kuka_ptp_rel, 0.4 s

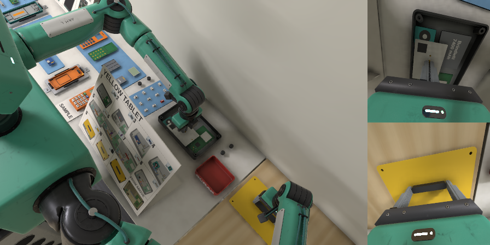R joints 74 74 -92 95 84 -74 21, 532 -522 19, -1 0 -100, 0 100 0, 89. L joints 88 4 -108 90 88 -72 -3, 513 -97 29, -1 0 -100, 100 0 -1, 2. Torso joints 614. Base. Camera 113 -391 948, 40 30 -87, 74 -66 11

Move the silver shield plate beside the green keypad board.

R: PTP_REL {A1 0.05, A2 0.10, A3 0.11, A4 0.01, A5 0.10, A6 -0.18, A7 -0.12}
R: GRIP(108.4)
L: PTP_REL {A1 1.40, A2 0.76, A3 1.29, A4 1.22, A5 1.09, A6 -1.37, A7 0.06}
L: GRIP(0.0)
